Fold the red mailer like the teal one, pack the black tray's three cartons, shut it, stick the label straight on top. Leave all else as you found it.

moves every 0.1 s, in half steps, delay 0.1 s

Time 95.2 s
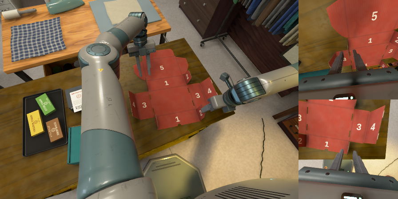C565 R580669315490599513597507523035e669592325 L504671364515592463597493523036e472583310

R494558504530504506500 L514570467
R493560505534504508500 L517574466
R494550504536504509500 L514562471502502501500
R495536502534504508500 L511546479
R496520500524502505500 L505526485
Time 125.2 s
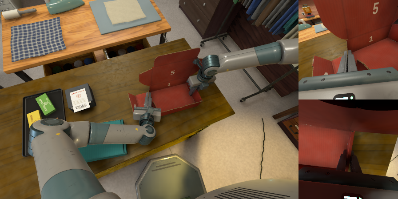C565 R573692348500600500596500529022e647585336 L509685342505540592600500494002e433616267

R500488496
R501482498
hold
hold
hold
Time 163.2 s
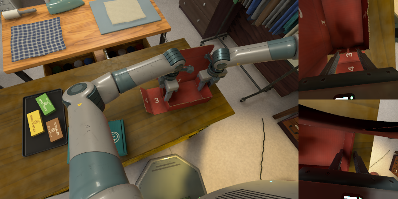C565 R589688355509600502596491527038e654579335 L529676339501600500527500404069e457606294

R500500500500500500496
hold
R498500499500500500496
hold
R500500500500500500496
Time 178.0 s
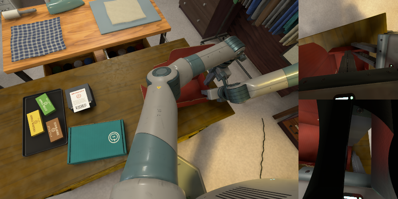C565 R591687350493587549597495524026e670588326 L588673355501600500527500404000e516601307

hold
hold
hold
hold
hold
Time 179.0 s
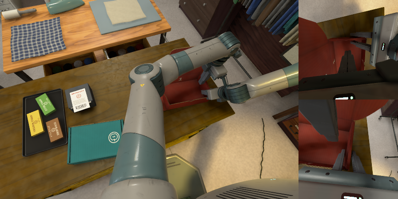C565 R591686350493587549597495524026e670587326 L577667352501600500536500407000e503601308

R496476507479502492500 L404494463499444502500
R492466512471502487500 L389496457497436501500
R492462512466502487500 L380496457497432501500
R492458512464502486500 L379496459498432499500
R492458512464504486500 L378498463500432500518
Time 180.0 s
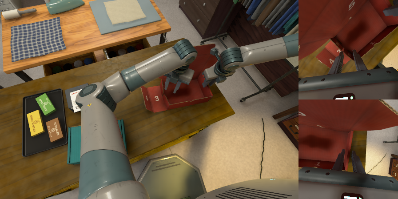C565 R589674355508599511596490524026e658568336 L531666339500600500595500470050e458610292

R496482500487502495500 L377514478500432500518
L377518478499432502500
L385520480499436502500
R501498498 L416516484499454502500
L454510490500474500500
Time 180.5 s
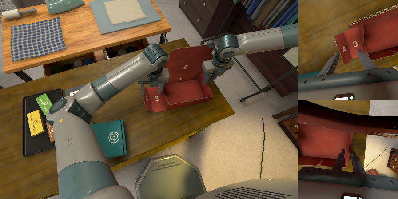C565 R588671355511599502596489524026e656567337 L507669335500600500599500517072e442612279

hold
hold
hold
hold
hold
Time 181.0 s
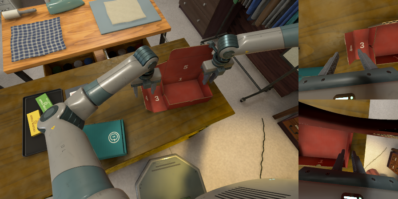C565 R588671356511599502596489524026e656567337 L503670335500600500597500524072e440613277

hold
R502498496
hold
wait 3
R499500497500500500474
R499506497501500503500
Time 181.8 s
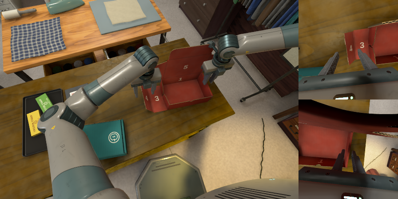C565 R589671355511599502596489524026e656567336 L503670335500600500597500524072e441613278

R499514497
R499520497
R499528497
R499534497
R501536498
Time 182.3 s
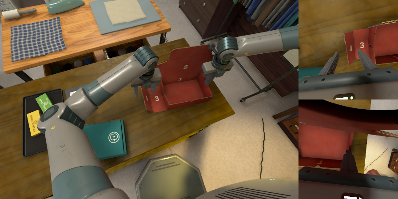C565 R588674355509600502597490524000e656569336 L503670335500600500597500524072e441613278

R503542499
R503544499
R503542499
R503528499
R503514499
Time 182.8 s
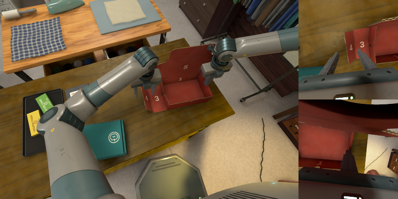C565 R588674355510599503596489524000e655570336 L503670334500600500597500524072e441613278

R503510499
hold
hold
hold
hold
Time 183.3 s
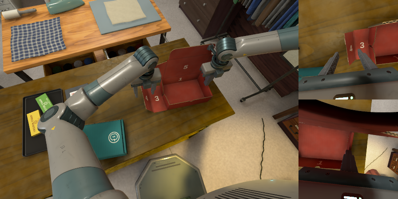C565 R588674355510599502597490524000e656570336 L503670335500600500597500524072e441613278

hold
L511524501
L521548502
L526568502
L521568502
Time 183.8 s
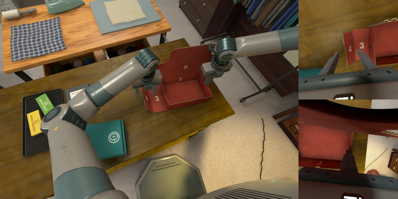C565 R588674355510599502597490524000e656570336 L506676335500600500597500524072e443616278

L522550505
L525528504
L528506507
L526496506
L518494505
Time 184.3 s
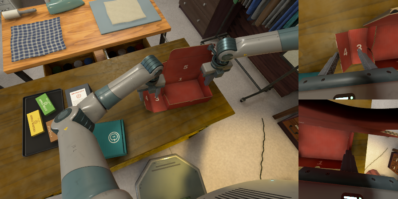C565 R588674355510599502597490524000e656570336 L510682336500600500597500524072e447619278

hold
hold
L501498498500500500460
L501500498500500500460
L503500499500500500460
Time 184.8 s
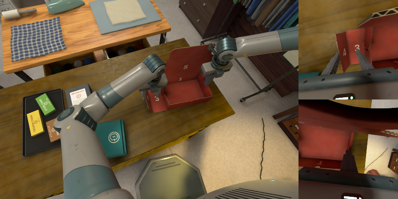C565 R588674355510599502597490524000e656570336 L512682336500600500597500524046e449619279

L500500500500500500468
hold
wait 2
L502498501500498500500
hold
hold
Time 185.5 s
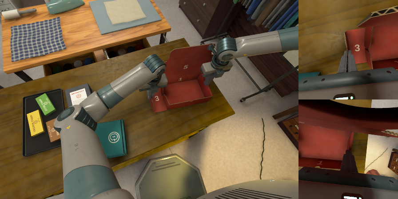C565 R588674355510599502597490524000e656570336 L512682336500600500597500524002e449619279

hold
L514470503
L529440508
L552418513
L574416517e544468556
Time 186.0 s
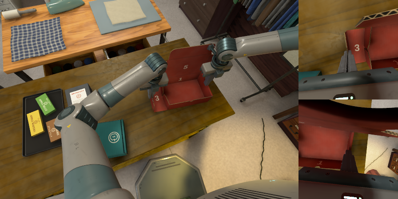C565 R588674355510599503597489524000e656570336 L513677336498600499597502524002e451617283

Re492502503 L590432521e551456564
L601452522e554458561
L581476517
L547494508503500490512
L493494496
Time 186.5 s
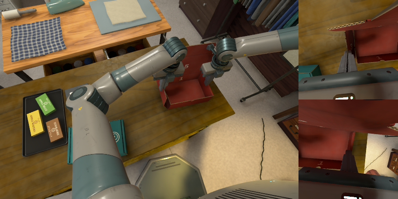C565 R589675356510599503597489524000e655569337 L528664340497600499597503524002e461609294

L443478485e431478476
L403458475505498487500e383456457
L384460468505498480500e363460431
L394482471506498474500e372480413
L412508475506500474500
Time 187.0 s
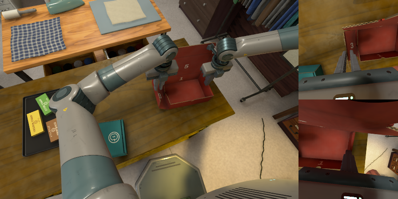C565 R589675356510599503597490524000e656569337 L517660338503600501597496524014e446604288

L429526482506500474500e421520408
L441538484506500474500e438532410
L464554491507500468500
L493566496510500462500
L524560505510500458500
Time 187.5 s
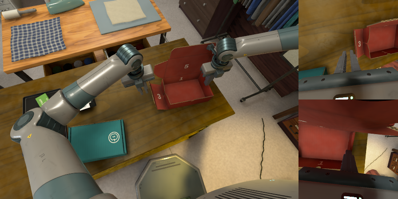C565 R589675356510599503597489524000e656569336 L502666334525597506594474524014e427610266

L546544510513500457500
L556532513513500457500
L560528515512500459522
L560530515510500458500
L562530515509498460522
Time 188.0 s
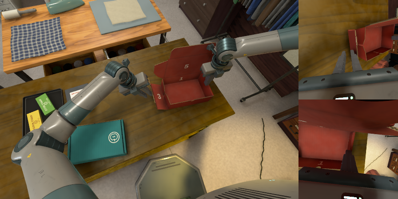C565 R589675356510599503597489524000e656569337 L510675336550586512583449521035e428618258

L564520515509498469500
L568508516505498480504
L570492517504500493500
L572484516499500502495
L571486516497500514500
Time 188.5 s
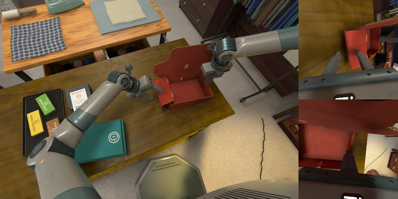C565 R589675356510599503596489524000e655569337 L524678339566574516571432518057e435626257

L567494514494500526500
L551506510491500536500
L534518508489500544500
L520532505488500546500
L510540503489500548500
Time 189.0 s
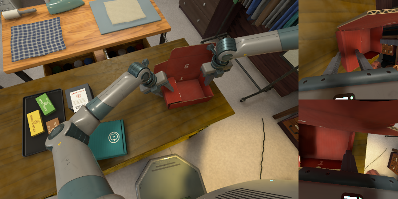C565 R589675356510599503597489524000e655569337 L535677342553584513582446521056e444625269

L500542500488500550500
L495540497488500550500
L487536495488500550500
L483532494487500547492e568474561
L480522495490500542500
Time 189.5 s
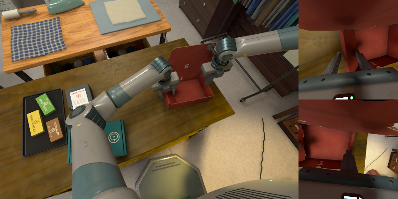C565 R589675356510599503597489524000e655569337 L535685342522597505595478524056e457621282

L480512495494500535482
L482504491509498531500
L483496485523498530486
L489492481537498525500
L493488479543498522496
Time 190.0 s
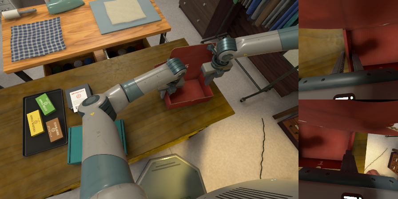C565 R589675356510599503597490524000e655569337 L532688341496600506597502525024e464618289

L498488477546498519500
R500510496 L500490478546498519500
R502510496500500500500 L502492479547498517500
L501492480545500514500e505522482
L502494483533500510500e502516487
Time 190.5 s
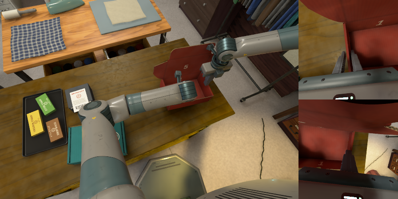C565 R588675355510600503596490525000e655569337 L532686337482592536596507528021e463623285

hold
hold
hold
hold
R502496496 L496500498497500501495
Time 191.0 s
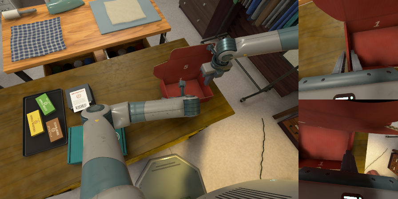C565 R588675355510599503596490525000e655569337 L532686335479584549595507529021e464625283

R497484496
R468468493498500504500
R433458491499500506500 L496498498500500500495
R401464483498500508500 L499498497
R385478480497500510500 L497500496500500500496
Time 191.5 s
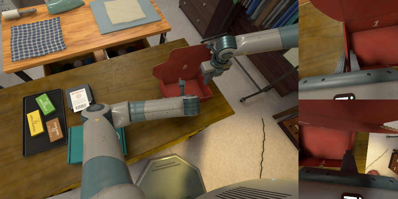C565 R585671355508600502597492525000e654567337 L532686336479585549596507529013e464625283

R378492476497500510500
R378498476497500510500
R376498475497500510500e409514517
R378498474497500510500 L499500497498500504497
R378496474498500513500
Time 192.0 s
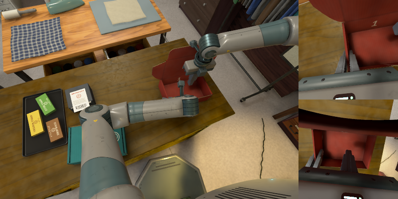C565 R561669351502600500597498525000e638570341 L532686335480585549596506528010e463625283

R378500474499500511500
R380508475499500511500
R387516474497500510500
R420516482498500508500
R456508489
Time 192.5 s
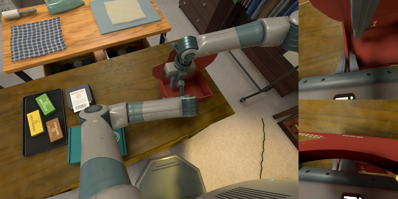C565 R535670346495600498597506525000e617575342 L532685335481585550596505528009e462625283

hold
hold
hold
hold
hold
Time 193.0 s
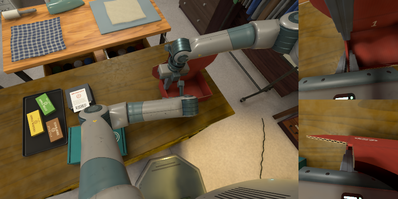C565 R531671345493600498597507525000e616575342 L532685335481585550596505528009e462625283

hold
R503500499
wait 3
R496504498499494502500
R493512496499488502500
R493524496
R496532496
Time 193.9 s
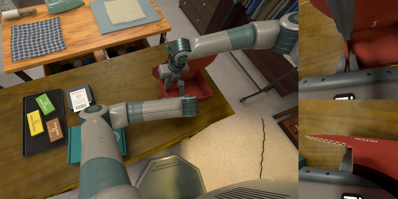C565 R531673345492600497596508528000e615577342 L532685335481585550596505528009e462625283

R499540497
R500546496
R501548494
hold
R499536493
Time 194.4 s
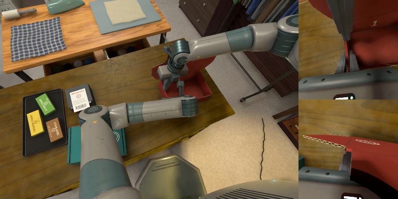C565 R531675346492600498595509530000e615578341 L532686335481585549596505528011e462625282

R499524493
R499522493
hold
hold
R501500494 L499496497
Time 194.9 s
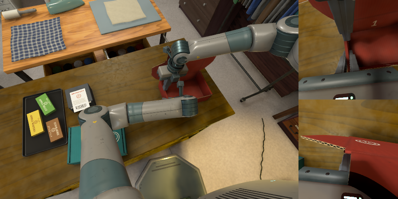C565 R531675346492600497595508530000e615578342 L532686335481585549596505528010e462625282

R506478496 L499498497
R530460497
R558446500 L499500497
R585448496
R598458493e592464500
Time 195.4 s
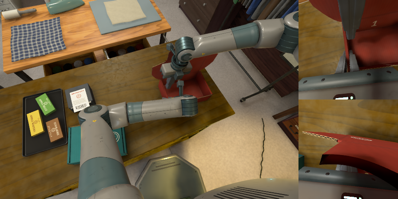C565 R535669346492600498595508530000e619575342 L532686336482585549596504528010e462625283

R602470489e599470494
R604476490e595476490 L496502496
R605482488e602480484 L479502487499502506500
R604482490500502500510e599478481 L458502477499504506500
R602478493498516499508e597480477 L440502468499506506500
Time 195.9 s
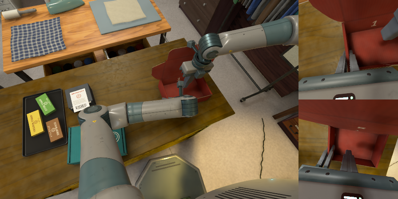C565 R556664344492600498595508530003e640569341 L531686335482585550596505528010e462625282

R600474497499534497506 L432502466499508506500
R599470503497556496500 L430502465499510506500
R598466509498572495518 L432502466499510506500
R597462516496584494500 L443504471499510506500e446480475
R596460519496588494510 L456502476499508506516
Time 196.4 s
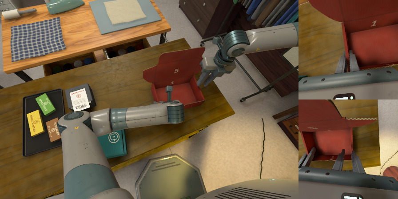C565 R579657345493600499600507493026e663564334 L518686328485585551597504522010e446622274

R593456525496590494500 L471502486499506506500
R590452530498590495508
R586446534498590495500e556468468
R580442536497588496500 L496496498496500503500
R577442539497588496500 L496480503479498498500
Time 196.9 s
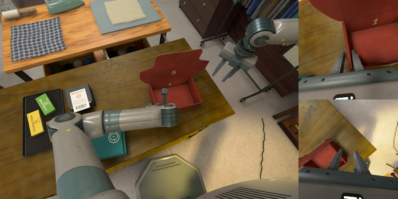C565 R595649351496600501580503440044e675560328 L515686327484585551598507519026e443620273

R576440541497588496500 L495460509461494494500
R576440541496590494500 L496444516445492490500
R572442539496584494500 L501436516437490488500
R552458526498562495500 L501434516435490487500e518436565
L503434513437492486500
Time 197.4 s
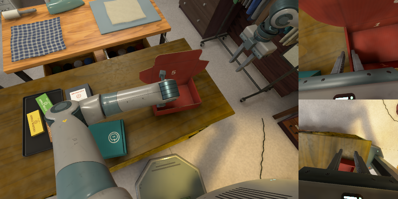C565 R610638360499600499531500405044e684554322 L514678329486596523597509521026e444613280

R510490503 L501450507454494490500
hold
hold
R497498496500500500500
hold
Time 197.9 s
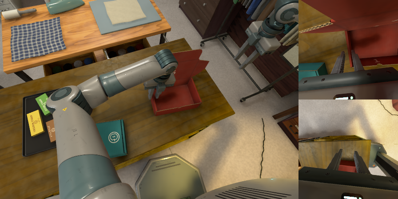C565 R613636361500600499522499402043e686553320 L514671331491600497597509522026e447605288

hold
L503504504501500498474
L507508508
L508514506
L505520503
